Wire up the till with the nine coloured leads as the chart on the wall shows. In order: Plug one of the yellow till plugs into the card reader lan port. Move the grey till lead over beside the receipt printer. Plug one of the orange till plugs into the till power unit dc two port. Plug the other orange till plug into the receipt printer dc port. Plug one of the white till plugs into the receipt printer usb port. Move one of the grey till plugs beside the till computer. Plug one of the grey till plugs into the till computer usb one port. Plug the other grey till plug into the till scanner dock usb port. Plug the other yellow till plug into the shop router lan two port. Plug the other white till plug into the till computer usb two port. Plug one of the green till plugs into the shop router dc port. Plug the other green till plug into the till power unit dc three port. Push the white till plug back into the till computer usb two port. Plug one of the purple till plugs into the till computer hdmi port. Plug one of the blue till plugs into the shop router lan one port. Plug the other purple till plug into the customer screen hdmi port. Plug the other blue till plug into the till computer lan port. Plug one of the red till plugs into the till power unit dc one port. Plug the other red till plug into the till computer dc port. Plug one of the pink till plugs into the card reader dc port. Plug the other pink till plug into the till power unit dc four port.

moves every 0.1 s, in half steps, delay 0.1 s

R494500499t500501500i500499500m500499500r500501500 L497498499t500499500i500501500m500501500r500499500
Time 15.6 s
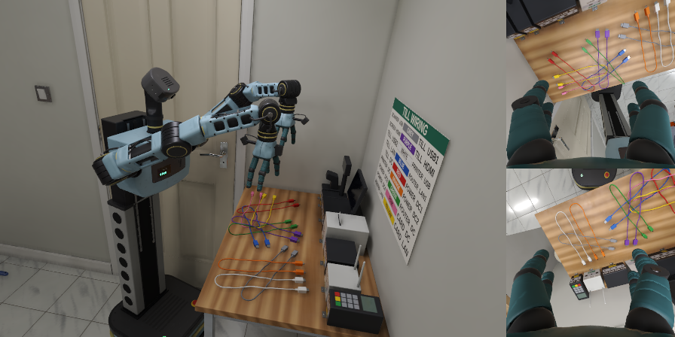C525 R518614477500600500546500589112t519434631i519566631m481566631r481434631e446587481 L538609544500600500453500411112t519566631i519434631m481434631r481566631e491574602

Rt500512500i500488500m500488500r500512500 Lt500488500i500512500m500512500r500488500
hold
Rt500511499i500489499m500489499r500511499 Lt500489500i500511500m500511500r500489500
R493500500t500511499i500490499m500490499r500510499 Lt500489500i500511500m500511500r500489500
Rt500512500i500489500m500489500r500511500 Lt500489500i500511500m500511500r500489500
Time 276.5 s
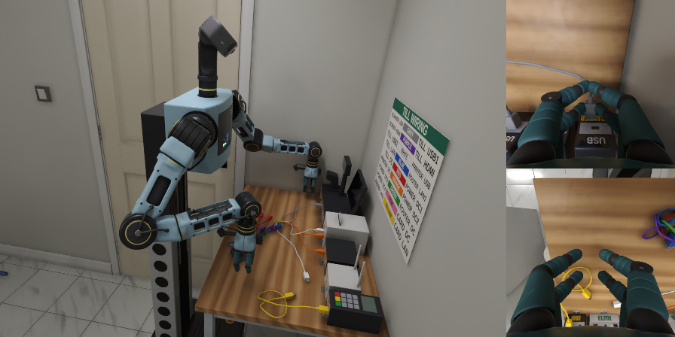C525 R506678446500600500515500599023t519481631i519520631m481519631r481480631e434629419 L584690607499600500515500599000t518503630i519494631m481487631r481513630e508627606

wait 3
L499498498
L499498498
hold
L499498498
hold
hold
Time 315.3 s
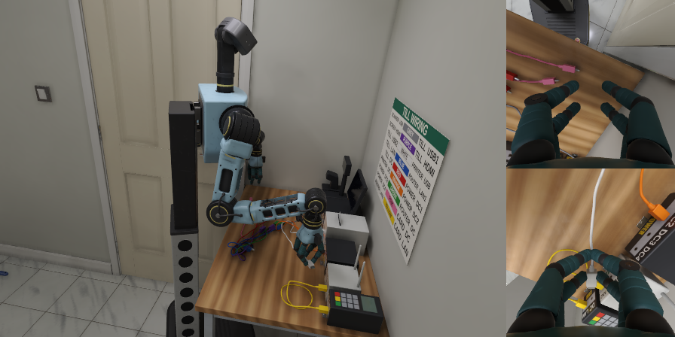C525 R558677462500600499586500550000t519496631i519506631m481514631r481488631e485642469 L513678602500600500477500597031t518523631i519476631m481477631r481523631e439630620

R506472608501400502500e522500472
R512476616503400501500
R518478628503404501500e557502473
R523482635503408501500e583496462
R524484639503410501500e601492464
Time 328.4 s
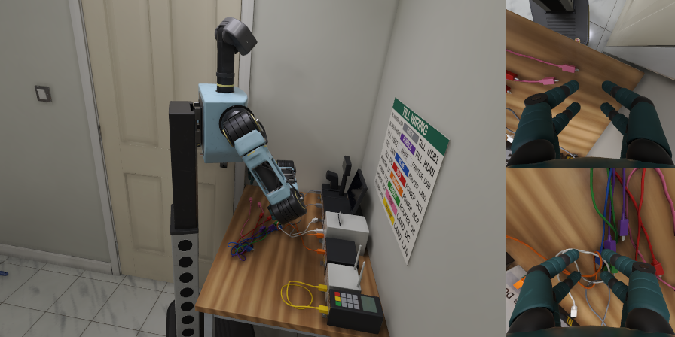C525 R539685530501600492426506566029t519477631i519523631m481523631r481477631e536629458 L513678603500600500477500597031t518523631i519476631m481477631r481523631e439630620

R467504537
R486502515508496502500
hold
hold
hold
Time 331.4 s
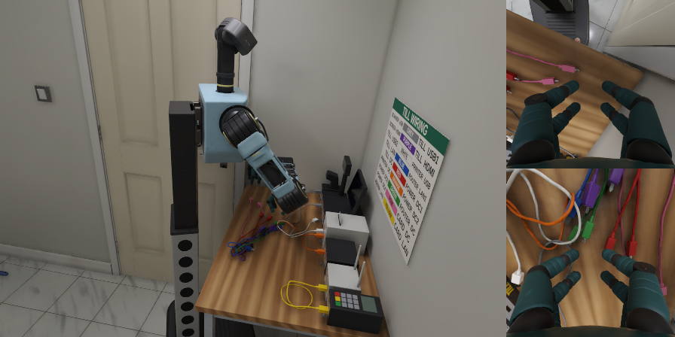C525 R542688551500600501406499535030t519477631i519523631m481523631r481477631e541629475 L513678603500600500477500597031t518523631i519476631m481477631r481523631e439630620

hold
hold
hold
hold
R498498497
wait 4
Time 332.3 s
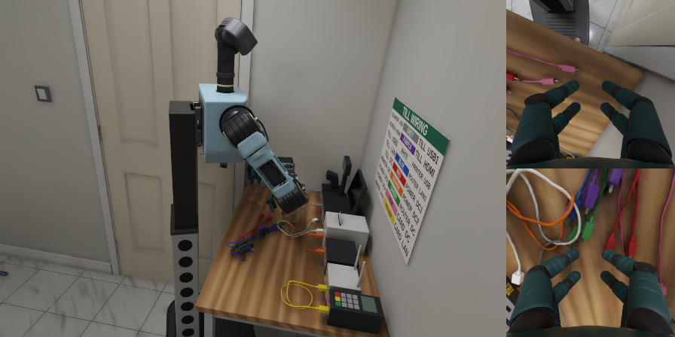C525 R542688551500600501406499535030t519477631i519523631m481523631r481477631e541629474 L513678603500600500477500597031t518523631i519476631m481477631r481523631e439630620

R490500490490508510500
R482500478479518519500
R473500468471528532500
R469502463467534540500
R467506460468538544500
R469512458469538543500
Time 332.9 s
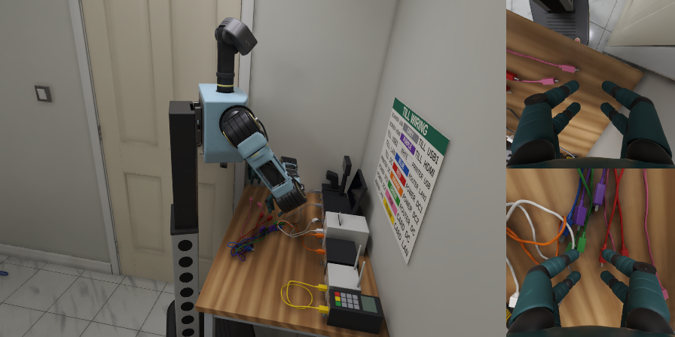C525 R537689546481597486414490550030t519477631i519523631m481523631r481477631e539630478 L513678603500600500477500597031t518523631i519476631m481477631r481523631e439630620

R477524467477528533500
R485536479488516521500
R493530490
hold
hold
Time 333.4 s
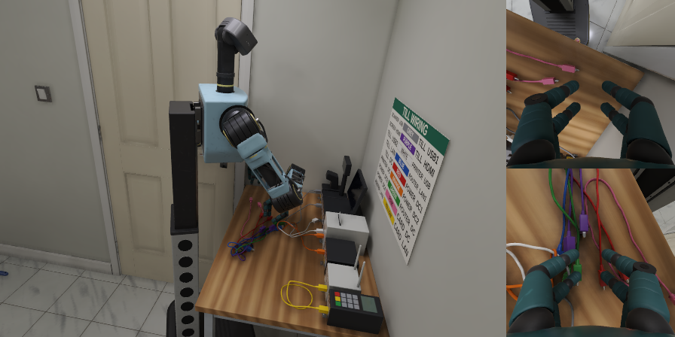C525 R534693541461590480426482564030t519477631i519523631m481523631r481479630e537632479 L513678602500600500477500597031t518523631i519476631m481477631r481523631e439630620

Rr500498502
Rr500497503
Rr500496503
R494508499499500503500t500504500i500495500m500495500r500500503
R494500499t500505500r500501502
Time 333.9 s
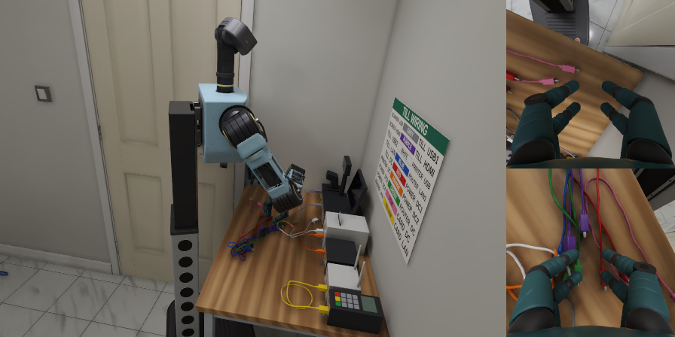C525 R534693541461590480426483565029t519478631i519522631m481522631r481480630e537632479 L513678602500600500477500597031t518523631i519476631m481477631r481523631e439630620

R494490499t500505500i500495500m500495500r500502501
R498488497499498498500t500505500i500495500m500495500r500503501
R503490493495496493500t500505500i500495500m500495500r500504500
R508494490494496487500t500505500i500495500m500495500r500504500
R508498490493496486500t500505500i500495500m500495500r500504500
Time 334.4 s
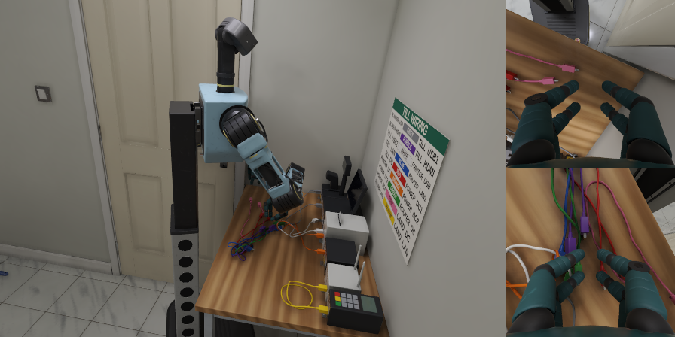C525 R534691540465591477424487564011t519487631i519514631m481514631r481484631e538631479 L513678603500600500477500597031t518523631i519476631m481477631r481523631e438630620

R509500489493496486500t500505500i500495500m500495500r500504500
R509500489491496487500t500505500i500495500m500495500r500504500
R509500489491496487500t500505500i500495500m500495500r500504500
R509502492493498486500t500505500i500495500m500495500r500504500
R505508494495498489500t500504500i500495500m500495500r500504500
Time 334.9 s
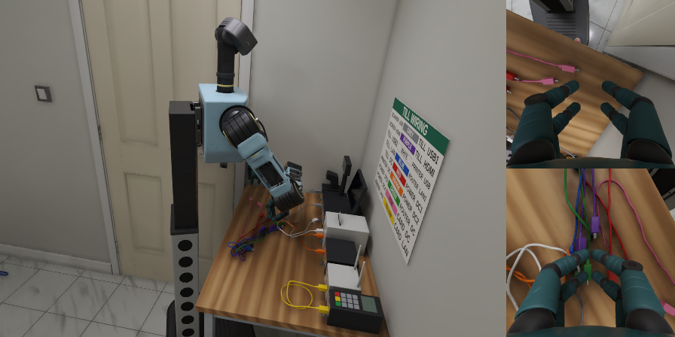C525 R537692538473592471422497563000t519493631i519508631m481507631r481489631e539631479 L513678603500600500477500597031t518523631i519476631m481477631r481523631e438630620

R502514496r500504500
R501516497t500506500i500494500m500495500r500504501
R499514498i500493499m500495499r500505500
R499510498500500500500m500495500r500506500
Rr500508499
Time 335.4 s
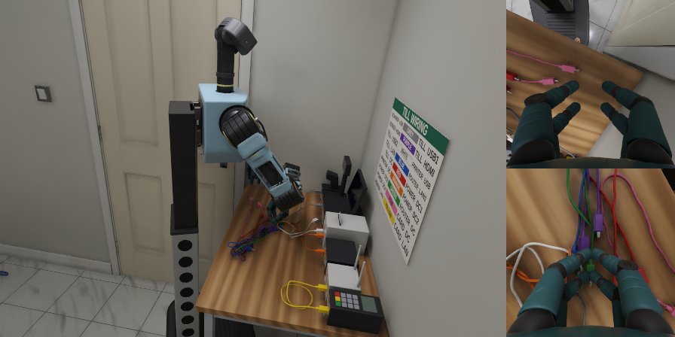C525 R537693538476592470422500562000t519495633i519508633m481504631r481491633e539631480 L512678603500600500477500597031t518523631i519476631m481477631r481523631e439630620

Ri500494497m500498499r500507498
Rt500512494i500483492m500489494r500515493
Rt500521488i500469481m500475484r500529482
Rt500529480i500458467m500463471r500540469
R503508501500498500500t500531477i500455461m500460466r500542464
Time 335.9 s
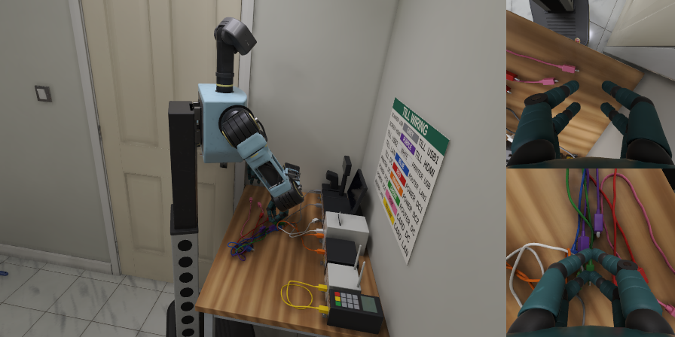C525 R537693538476592470422500562000t519497632i519507633m481503631r481493632e539631480 L512678602500600500477500597031t518523631i519476631m481477631r481523631e439630620

R509506513503490498500m500461466r500542464
R515506529507484495500
R518506541510480493500
R520506550510478493500
R516506552513478494500
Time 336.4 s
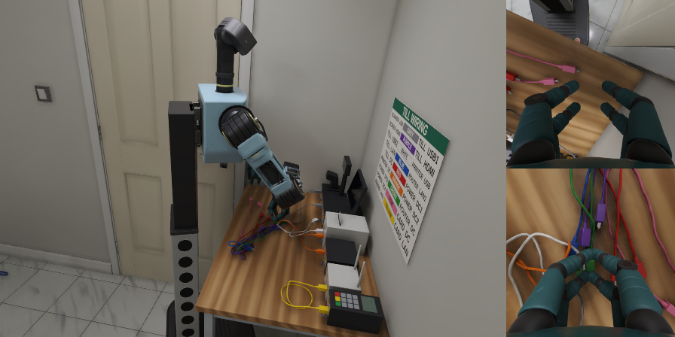C525 R540694543482594472416500554000t519498631i519507633m481502630r481493632e540630484 L513678602500600500477500597031t518523631i519476631m481477631r481523631e439630620

R512504552513478494500
R510500549513480494500
R506500540511484495500
R505500525
R502500510503494498500
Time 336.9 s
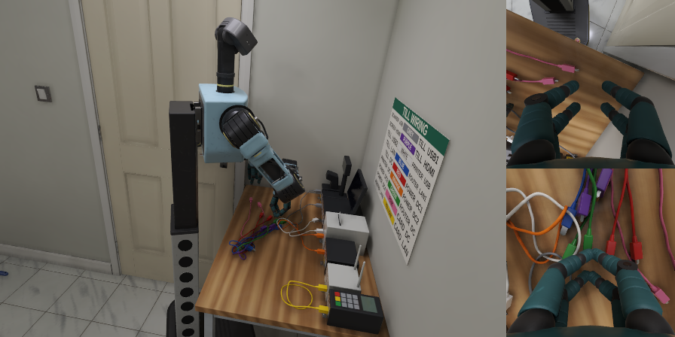C525 R542695553489597477410500543000t519498631i519507633m481502630r481493632e540628491 L513678603500600500477500597031t518523631i519476631m481477631r481523631e438630620

Rt500497500i500498498m500503501r500502499
Ri500499498m500504501r500501499
Rt500497499r500501499
Rt500502498i500494497m500497498r500506497
Rm500495497r500506497
R497498495503502498500i500494497r500506497
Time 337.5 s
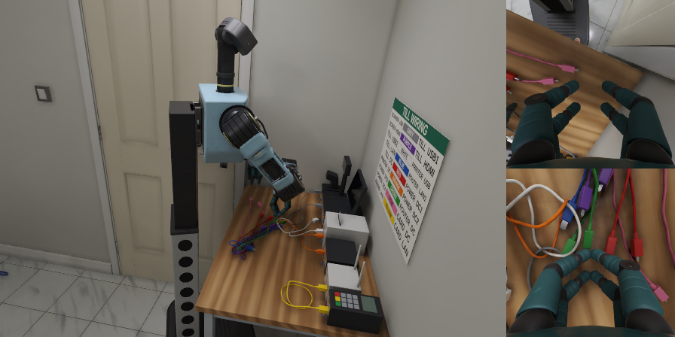C525 R543695554490597477409500541000t519494631i519507632m481506631r481493632e540628491 L513678603500600500477500597031t518523631i519476631m481477631r481523631e438630620

R493498486514510493500t500498499i500499498m500501498r500501498
R486498476527516486500t500490500i500508499m500509500r500492499
R481498469534522482500t500486500i500513500m500514500r500487500
R478498469535522483500
R484498477525516487500t500495500
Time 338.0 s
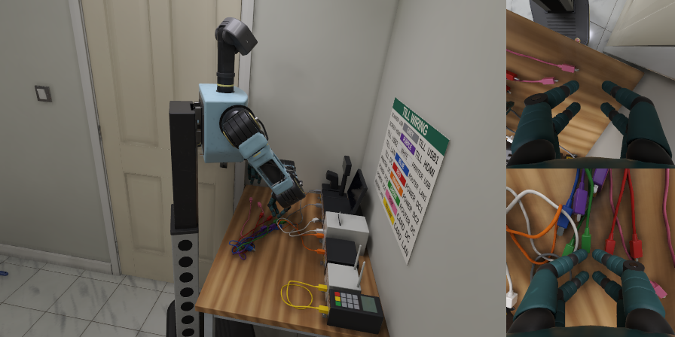C525 R541695551496600491413501549015t519483631i519515631m481515631r481485631e539631478 L513678603500600500477500597031t518523631i519476631m481477631r481523631e438630620

R494500485m500503500
R503502491i500501500r500499500
R507504493m500499500
R508510494r500501500
R504514495t500501501i500499500
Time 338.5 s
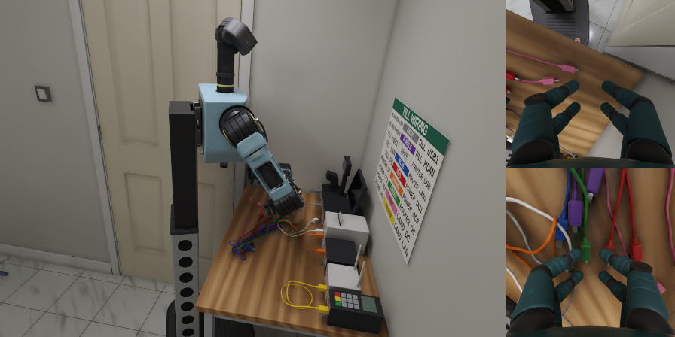C525 R540695548500600500416500554023t519481631i519519631m481519631r481480631e538631472 L513678603500600500477500597031t518523631i519476631m481477631r481523631e439630620

R501518497
R498516497t500501500
R499514498
R499510498
R499508498
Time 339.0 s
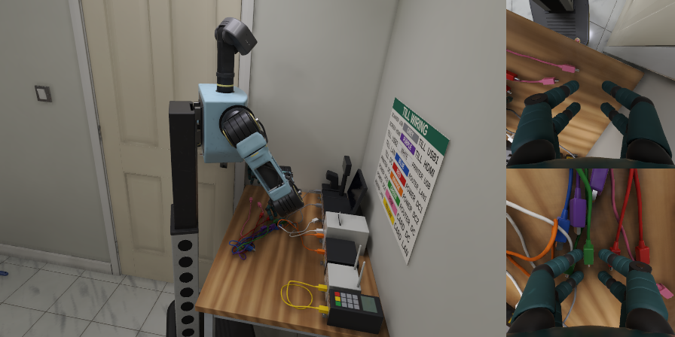C525 R541698548500600500416500554019t519483631i519519631m481519631r481482631e537631473 L513678603500600500477500597031t518523631i519476631m481477631r481523631e439630620

Rt499498501
Rt499497501
hold
Rt500496501
hold
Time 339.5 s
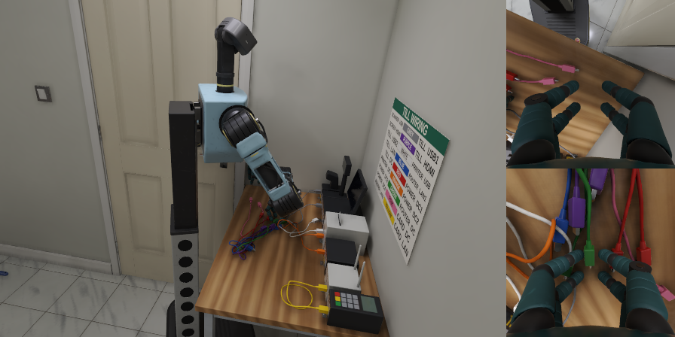C525 R541699548500600500416500554019t518483631i519518631m481519631r481482631e537631473 L513678603500600500477500597031t518523631i519476631m481477631r481523631e439630620

hold
Rt500497501
hold
hold
Rt500497501
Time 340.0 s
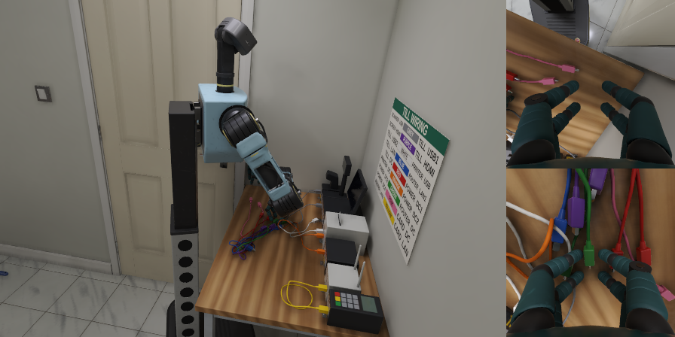C525 R541699548500600500416500554021t518482631i519518631m481519631r481482631e537631473 L513678603500600500477500597031t518523631i519476631m481477631r481523631e439630620

hold
hold
hold
hold
hold
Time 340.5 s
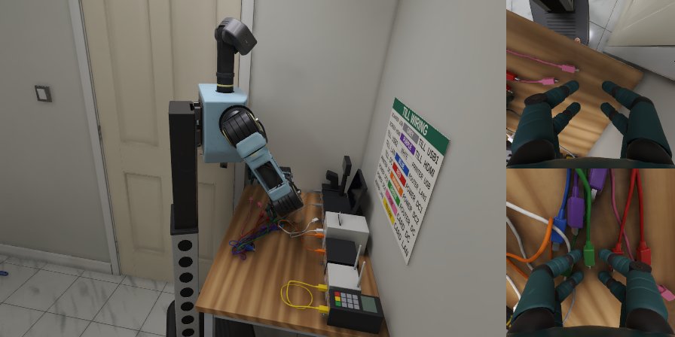C525 R541699548500600500416500554021t518482631i519518631m481519631r481482631e537631473 L513678603500600500477500597031t518523631i519476631m481477631r481523631e439630620

R502502496t500503501i500494500m500496501r500505500
R504502495t500505500
Rt500505500i500494500m500496500r500506500
Rt500506500i500494500m500494500r500506500
Rt500501500i500499500m500494500r500506500
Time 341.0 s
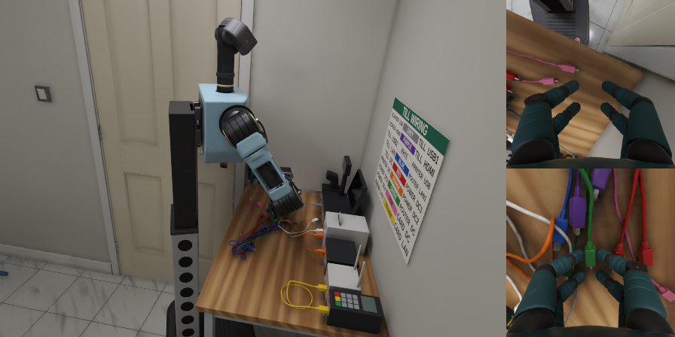C525 R541699548500600500416500554012t518486631i519514632m481515631r481487631e537631472 L513678603500600500477500597031t518523631i519476631m481477631r481523631e439630620

R499496498i500499499m500495500r500506500
R498474494m500494500r500506500
R495446486500502500500m500494500r500506500
R495420462500510500500m500494500r500506500
R494410436500522500500m500494499r500506499
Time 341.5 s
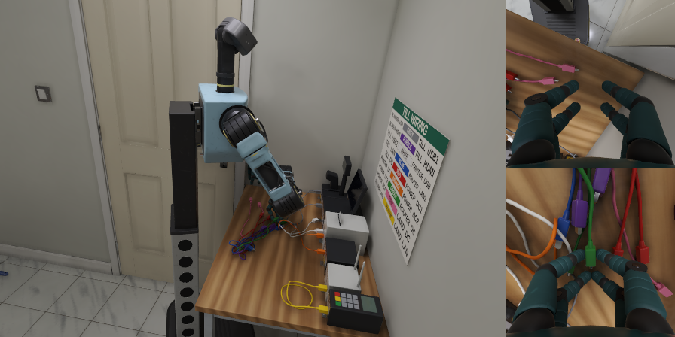C525 R541694547500600500416500555012t518486632i519514631m481508632r481494632e538630469 L513678603500600500477500597031t518523631i519476631m481477631r481523631e439630620

R497426405500538500500m500492499
R499450379500550500500t500512495i500483493m500481490r500519490
R500472364498558501500t500523488i500468481m500467477r500533476
R501484358498564501500t500529482i500459470m500459464r500542463
R502492355498566501500
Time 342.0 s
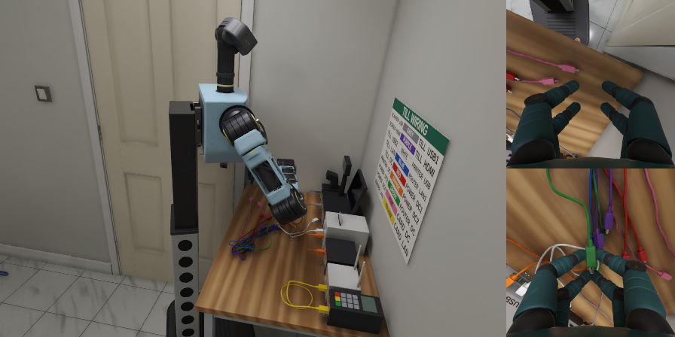C525 R541681526500600501436499577008t518489630i519512631m481505632r481496632e534624446 L513678602500600500477500597031t518523631i519476631m481477631r481523631e438630620

R505496356498568501500t500527484i500460470
R506504357497568499500
R509510358497568499500
R510516359497570499500
R512520360498570501500
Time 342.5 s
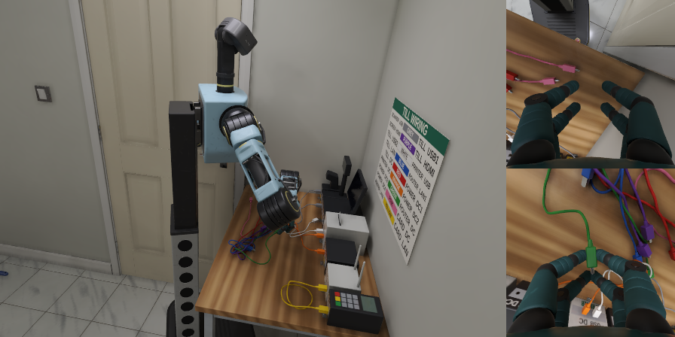C525 R542682496500600500480500598007t518489630i519513631m481505632r481496632e523606422 L513678602500600500477500597031t518523631i519476631m481477631r481523631e439630620

R512520360498572501500
R515524363500570500500
R516540372499566498500
R517556388499560498500t501526485i500459469
R516568421500544500500
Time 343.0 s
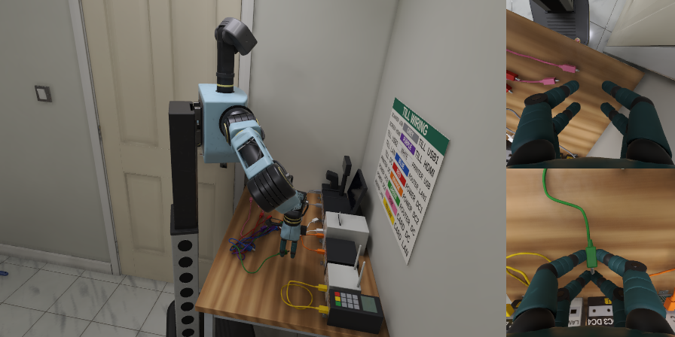C525 R545688468500600500529500596007t518489630i519513631m481505632r481496632e518587414 L513678602500600500477500597031t518523631i519476631m481477631r481523631e439630620

R511566453500528500500
R506546481
R501524494
hold
hold
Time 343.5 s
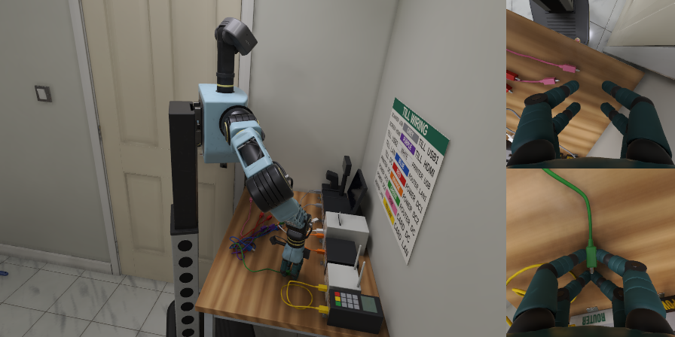C525 R547698460500600500544500590007t519489630i519512631m481505632r481496632e518590414 L513678602500600500477500597031t518523631i519476631m481477631r481523631e439630620

hold
hold
hold
Rt499516492i500472484m500473482r500528481
Rt500503499i500495498m500495498r500505498
Rt500498500i500502500m500502500r500498500
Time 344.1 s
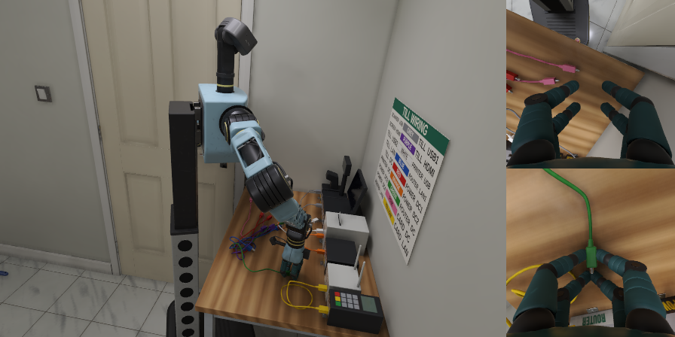C525 R547698460500600500544500590009t519488630i519514631m481506632r481495632e518590414 L513678602500600500477500597031t518523631i519476631m481477631r481523631e439630620

Rt500497500i500504500m500503500r500496500
Rt500492500i500507500m500510499r500490499
Rt500489501i500509500m500513499r500485499
Rt500493501i500505500r500486499
Rt500499501i500500499r500492500
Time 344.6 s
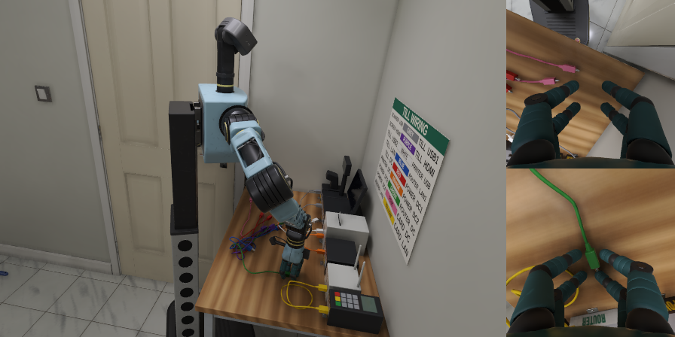C525 R547699460500600500544500590028t519478631i519522631m481518632r481482631e518590414 L513678602500600500477500597031t518523631i519476631m481477631r481523631e439630620

Rt500502500i500498500r500498500
Rm500501500
hold
hold
R493500505
R476498512
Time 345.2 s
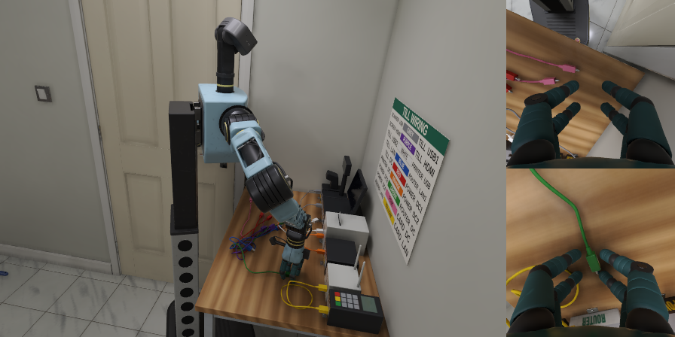C525 R547699460500600500544500590024t519480631i519520631m481520631r481480631e518590414 L513678602500600500477500597031t518523631i519476631m481477631r481523631e439630620

R460498520
R449498525
R451498524
hold
hold
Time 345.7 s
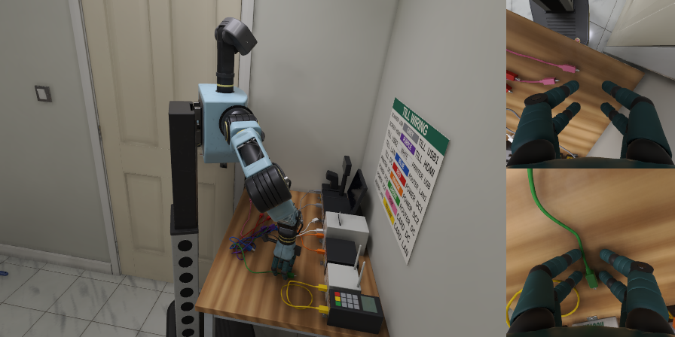C525 R539698464500600500544500590024t519480631i519520631m481520631r481480631e517591414 L513678602500600500477500597031t518523631i519476631m481477631r481523631e439630620

hold
R497500502
hold
hold
hold
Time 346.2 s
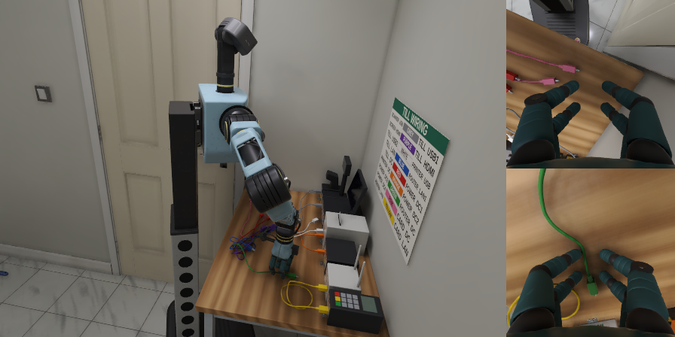C525 R539698465500600500544500590024t519480631i519520631m481520631r481480631e517591414 L513678602500600500477500597031t518523631i519476631m481477631r481523631e439630620

Re489506498
Re481510496
Re472518498
Re466520497
Re457526498
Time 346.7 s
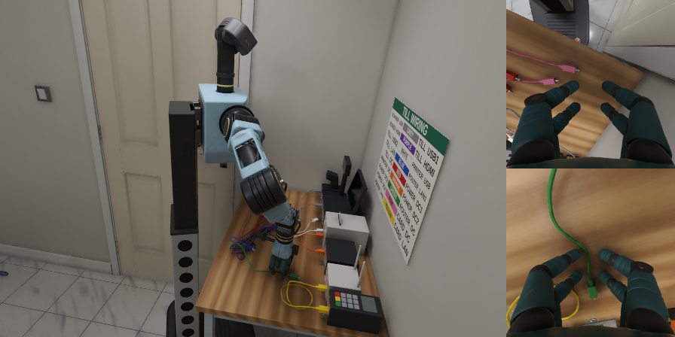C525 R539698465500600500544500590024t519480631i519520631m481520631r481480631e513593413 L513678602500600500477500597031t518523631i519476631m481477631r481523631e439630620

Re444534500
Re427544504
Re411556513
Re395568524
Re385578541
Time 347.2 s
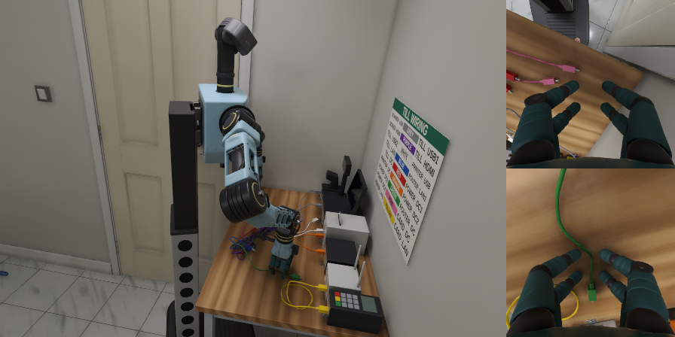C525 R539698465499600501544500590024t519480631i519520631m481520631r481480631e498602415 L513678602500600500477500597031t518523631i519476631m481477631r481523631e439630620

R499500498e380584559
Re383584576
Re390584594
Re401582610
Re413578624
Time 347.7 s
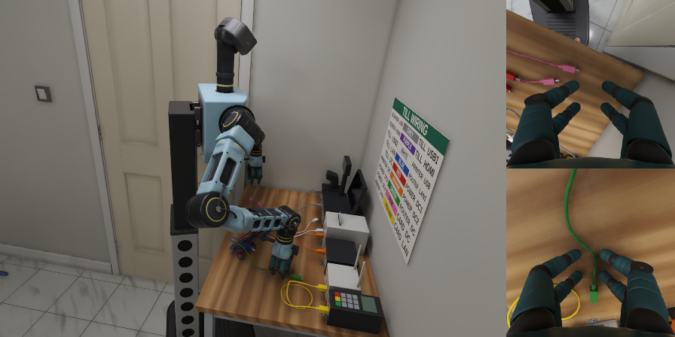C525 R539698464500600501544500590024t519480631i519520631m481520631r481480631e475619430 L513678602500600500477500597031t518523631i519476631m481477631r481523631e439630620

Re428572635
Re442564645
Re459558652
Re475546646
Re488530606
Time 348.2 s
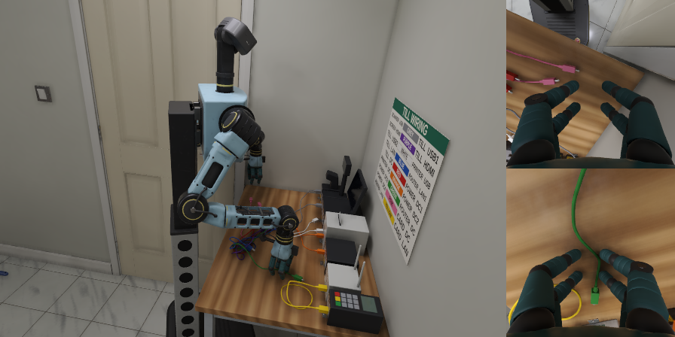C525 R538698464500600501544500590024t519480631i519520631m481520631r481480631e463632458 L512678602500600500477500597031t518523631i519476631m481477631r481523631e439630620

hold
hold
hold
hold
hold
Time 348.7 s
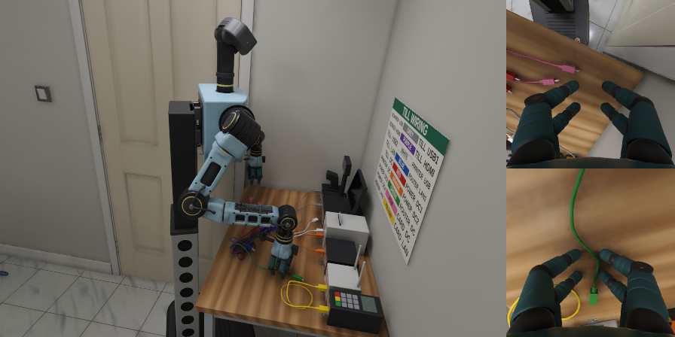C525 R538698465500600500544500590024t519480631i519520631m481520631r481480631e463633465 L513678602500600500477500597031t518523631i519476631m481477631r481523631e439630620

R523498491499504498500
R545498484499508498500
R560500478499510498500
R560500478500508500500
R543500485500506500500
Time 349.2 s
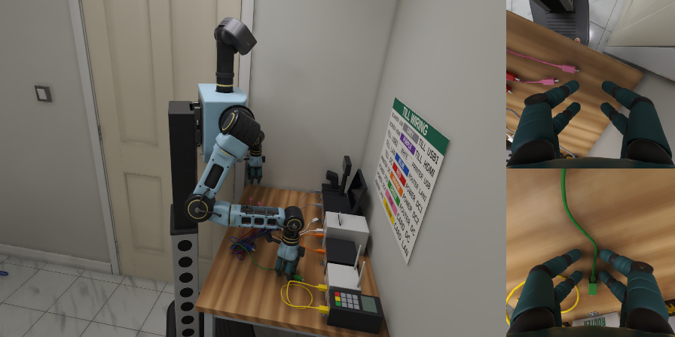C525 R546698462500600500548500588024t519480631i519520631m481520631r481480631e470637464 L513678602500600500477500597031t518523631i519476631m481477631r481523631e439630620

R523498491
hold
hold
hold
hold
